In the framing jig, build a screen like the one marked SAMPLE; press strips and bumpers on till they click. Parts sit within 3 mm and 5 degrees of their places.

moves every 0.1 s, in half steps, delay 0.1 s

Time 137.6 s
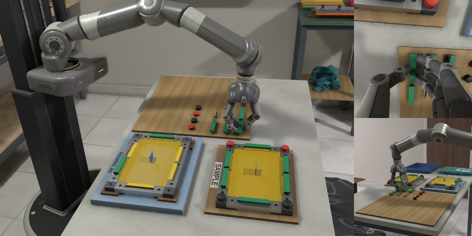C530 R548686561494600500402494520011t500482675i530517678m500516678r470516678e472589611

R500486500
R500476500
R498468499
R489460491
R477456481
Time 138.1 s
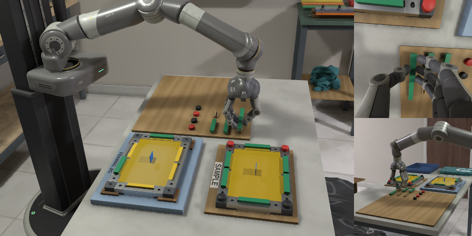C530 R548680561495600500402495520011t500482675i530517678m500516678r470516678e471586611

R463456470502502501500
R450458459
R438462447
R425466436
R416476426
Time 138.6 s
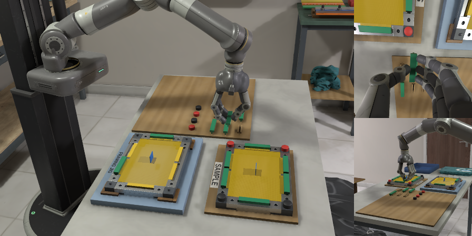C530 R535669549494600501402494521011t500482675i530517678m500516678r470516678e467574610

R411484422500500503500
R407492421
R408498423e483476470
R415508428502500501500e488488467
R422518434
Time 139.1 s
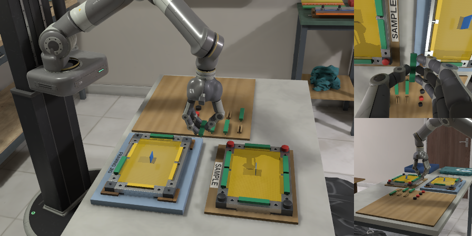C530 R510666528494600501402494521011t500482675i530517678m500516678r470516678e460563603

R435524444
R446528456
R460528467
R472524477
R486516489499500502500
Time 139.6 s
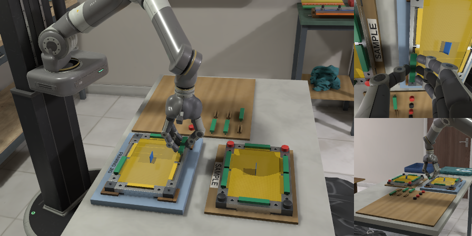C530 R495673515493600502402493521011t500482675i530517678m500516678r470516678e459563595

R495510496
R500508500
R500506500
hold
hold
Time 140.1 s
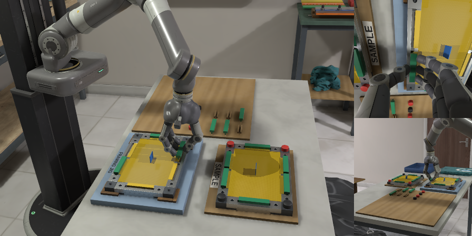C530 R493676514493600502402492521011t500482675i530517678m500516678r470516678e459565593

R500500500
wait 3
R501502498
R503504500498500499500
R502508501
R500508500
R500508500
R500506500
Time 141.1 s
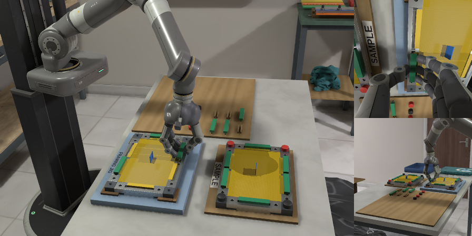C530 R494677514493600501402493521011t500482675i530517678m500516678r470516678e460565593

R500504500
R498502499
hold
hold
R500502500t500508497i500496499m500495498r500496499
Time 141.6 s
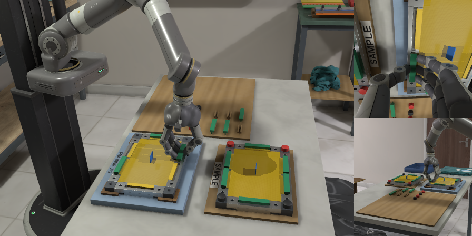C530 R494678514493600501402493521011t500482675i530517678m500516678r470516678e460566593

Rt500503499i500499499m500498499r500498499
Rt500499500i500501500m500501500r500501500
R500500500t500498500i500502500m500502500r500502500
R500494500t500497500i500503500m500504500r500504500
R500488500500500497500t500497500i500504500m500504500r500504500
R503484500i500502500m500504500
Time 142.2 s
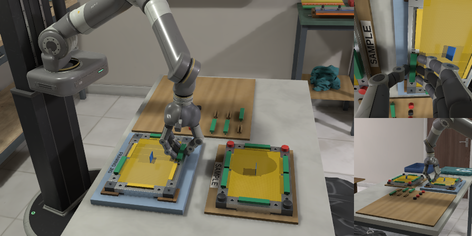C530 R494678514493600501402493521016t500479676i530519678m500519678r470518678e460566593

R506484499499500494500t500498500i500501500m500502500r500502500
R511488499499498494500t500498500i500501500
R515492497499498494500r500501500
R517498495
R514504496
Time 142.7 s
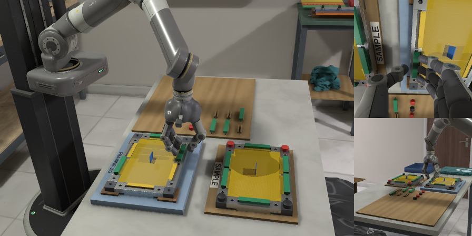C530 R496675514498600500402498520022t500476676i530522678m500522678r470522678e458563593

R510508498
R506510499
R500514500
R500518500
R500522500i500501501
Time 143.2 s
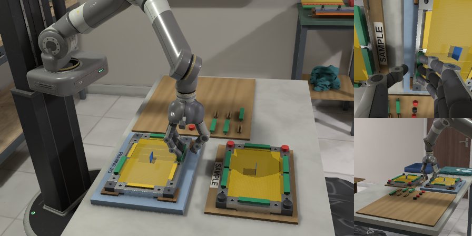C530 R498676513498600500402498520022t500476676i530521677m500521678r470521678e459565592

R502524501m500501501r500501501
R502528501
R503530500m500502502
Ri500502502r500502502
hold
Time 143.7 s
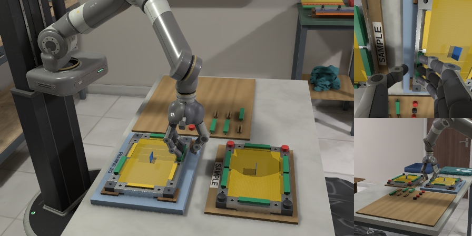C530 R498676513497600500402497520021t500476676i530521677m500521677r470521677e460566592

Ri500503502m500503502r500503502
hold
Ri500503503m500503503r500503503
R502524501m500504503
R500516500i500504503r500503503
R500506500
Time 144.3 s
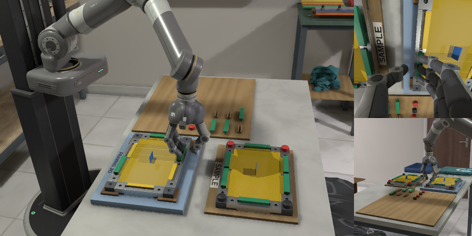C530 R498676513497600500402497520022t500476676i530521678m500521678r470521678e460566592

R502494501t500499500i500505502m500505502r500505502
R507478511
R515464523i500502499m500501499r500502499
R525462536500500500500i500498498m500498498r500499498
R534470543r500498498
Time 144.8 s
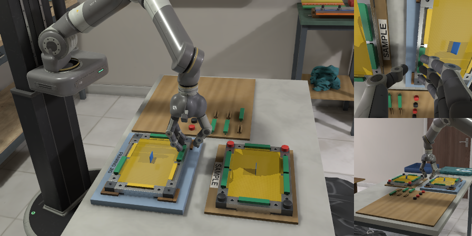C530 R501670516498600500402498520026t500475676i530525679m500525679r470525679e459563595

R544478557500500503500r500498499
R551484567
R559492577500500503500
R562502582
R564510586500500503500
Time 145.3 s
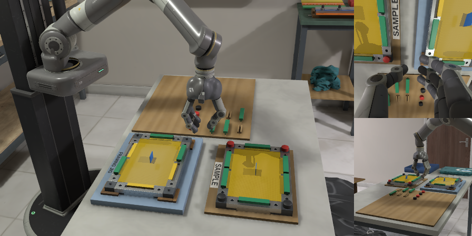C530 R515666534496600501402496520025t500475676i530524678m500523678r470523678e460562605

R563516585
R559524577502500501500
R554530570502500501500
R546534561
R536534550500500500500
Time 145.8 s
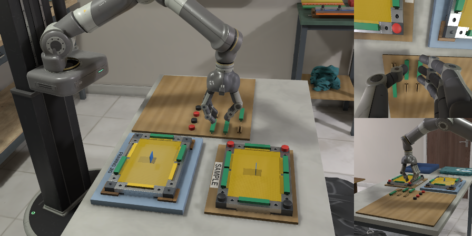C530 R531672556494600501402494520025t500475676i530524678m500523678r470523678e464569616

R526530537
R519524524
R510516513
R502510504
R500506500
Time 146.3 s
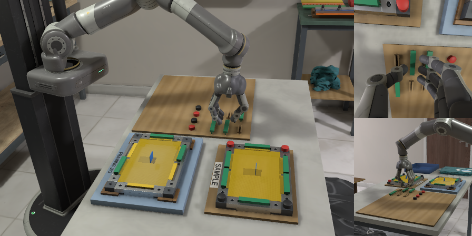C530 R536678564494600501402494520025t500475676i530524678m500523678r470523678e467575619

hold
R500502500
hold
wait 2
R498504499
R498510499
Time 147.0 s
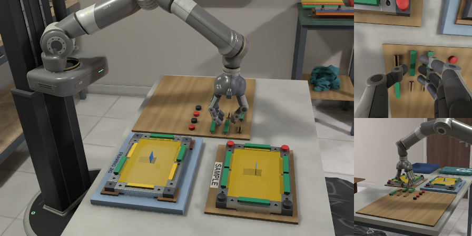C530 R536679564494600501402494520025t500475676i530524678m500523678r470523678e467576619

R498516499
R498516499
R500516500
R500516500t500504500i500495500m500496500r500496500
R500514500t500505500m500495500r500495500
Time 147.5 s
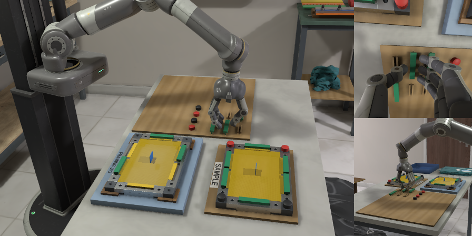C530 R536683563494600501402494520025t500475676i530524678m500523678r470523678e468578619

R497512500t500505500i500495500m500495500r500495500
Rt500505500i500494500m500495500r500495500
R500504500t500505500i500495500m500495500r500495500
Rt500501500i500495500m500495500r500495500
Rt500503499i500498499m500499499r500499499
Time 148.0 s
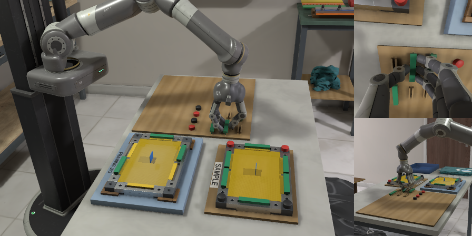C530 R536686564494600501402494520013t500480676i530517679m500517678r470517678e468579619

Rt500508497i500497498m500497498r500497498
Rt500512495i500495498m500496498r500496498
Rt500512495i500494498m500495498r500495498
Rm500494498r500494498
R500496500
R500490500
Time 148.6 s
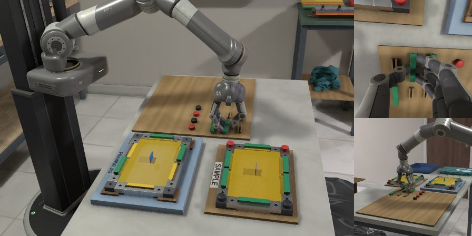C530 R536686563494600501402494520011t500482676i530516678m500516678r470516678e468579619

R500480500
R500472500
R495464493
R488456483
R478454467
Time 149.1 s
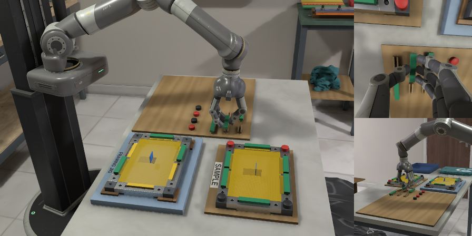C530 R536680563494600501402494520011t500482676i530516678m500516678r470516678e467576619

R468456453
R458458437502500501500
R450462423
R443470412
R438480405
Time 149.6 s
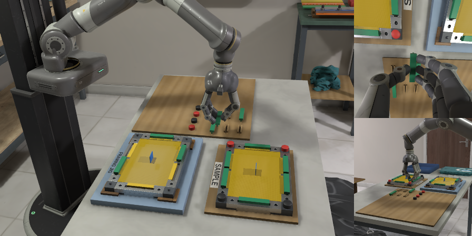C530 R526668548494600501402494520011t500482676i530516678m500516678r470516678e463567612

R435486400
R431492397500502503500
R431498397
R433504399
R435510403
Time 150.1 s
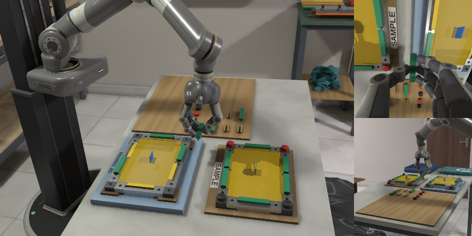C530 R508664521493600502403493521011t500482676i530516678m500516678r470516678e460564596

R440518409
R448524421
R458528435
R466528449
R475526464
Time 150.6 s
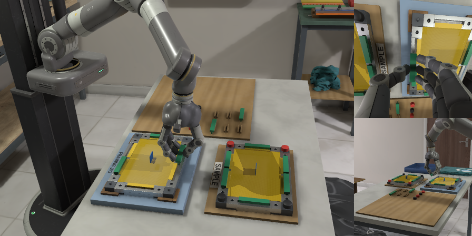C530 R492670497493600502403492521011t500482676i530516678m500516678r470516678e457568580

R485520477
R495514491
R498508499
R499506502
hold
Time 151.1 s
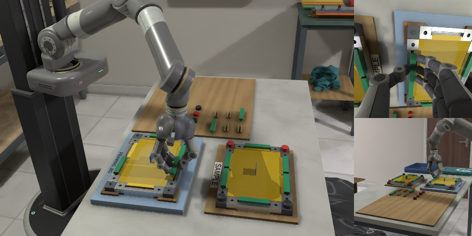C530 R489675492493600502403492521011t500482676i530516678m500516678r470516678e457572575

R500502500
hold
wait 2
R501500498
R503500497500502500500
hold
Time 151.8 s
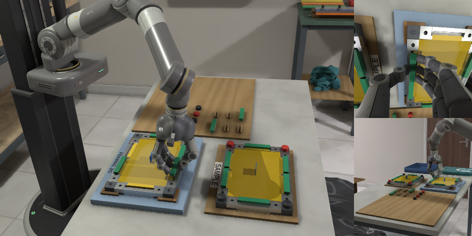C530 R489676492493600502403493521011t500482676i530516678m500516678r470516678e457572575

R500502500
R500506500i500493497
R500508500
R500508500
R500508500
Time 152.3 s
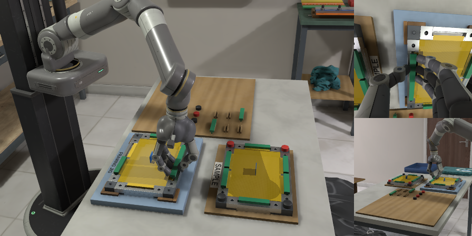C530 R489677491493600502403492522011t500482676i530516678m500516678r470516678e458573575

R500506500
R500504500
hold
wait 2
R500500500t500506498i500497499m500497499r500497499
R500502500t500501500i500499500m500499500r500499500
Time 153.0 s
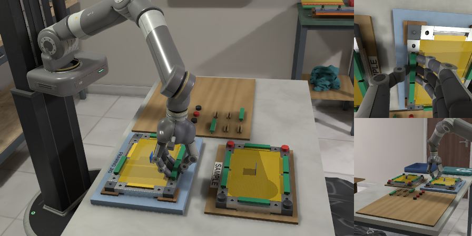C530 R489678491493600502403492522011t500482676i530516678m500516678r470516678e458573575

R500500500t500498500i500501500m500502500r500502500
R500498500t500497500i500503500m500503500r500503500
R500494500t500496500i500504500m500504500r500504500
R500488500500500497500
R500486500498500496500i500503500m500503500
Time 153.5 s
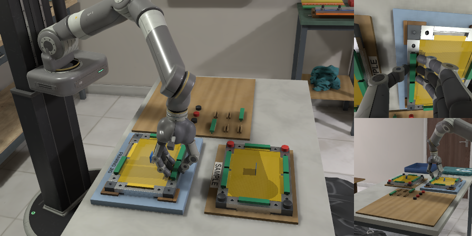C530 R489678491493600502403492522017t500478676i530519678m500519678r470519678e458573575

R504486498499500494500r500501500
R511488499499500494500r500501500
R517492495499500494500i500501500
R518500497
R514506499498500499500
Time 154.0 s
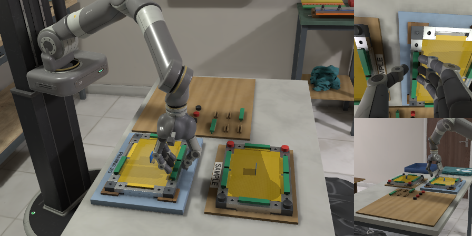C530 R492675491498600501402498522022t500476676i530521678m500522678r470522678e457571575

R508508499
R503508500
R501512498
R501518498
R500524500
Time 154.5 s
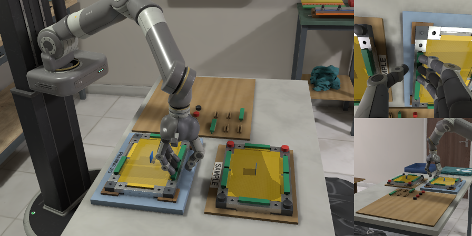C530 R494676491498600500402498522022t500476676i530522678m500522678r470522678e457572575

R500528500
R501530498
R503532500i500501501
hold
Rm500501502r500501502
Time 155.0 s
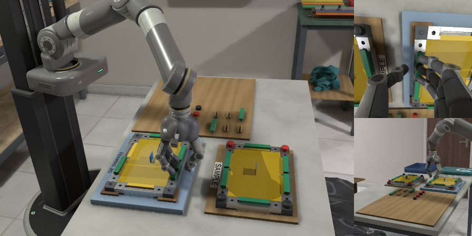C530 R493676491497600500403497522022t500476676i530521677m500521677r470521677e458573574

Ri500502502
Rm500502502
R503530500m500502502r500502502
R503524500
R503516500m500502502r500502502
R501502498i500502502m500502502r500502502
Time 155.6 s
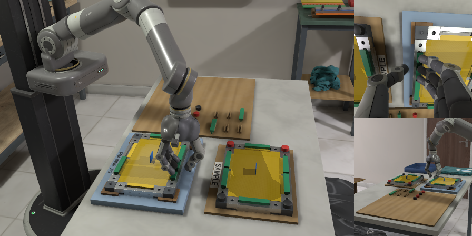C530 R493676491497600500403497522022t500476676i530522678m500522678r470522678e458573574

R502488501500498497500t500498500i500503502m500503502r500503502
R505470509500488497500r500502501
R510454519500476497500i500500499m500500499r500500499
R519456531500464500500
R527466540502452501500r500499499
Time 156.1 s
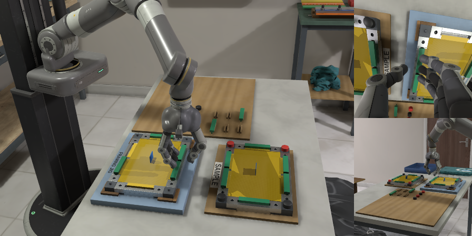C530 R495669493498600500400498509026t500475676i530524679m500524679r470524679e456568576

R534474551500440503500i500499499m500499499e496474530
R537480559499432502500e496472536
R542488568500428500500e495472535
R546494574502426501500
R547498575500426503500
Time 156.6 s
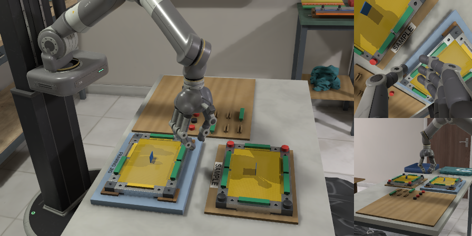C530 R506663510498600499414497449025t500475676i530523678m500523678r470523679e454560585

R547500575499428502500
R547500575500428500500
R547500575500428500500
R546500574500428500500
R546500576500428500500
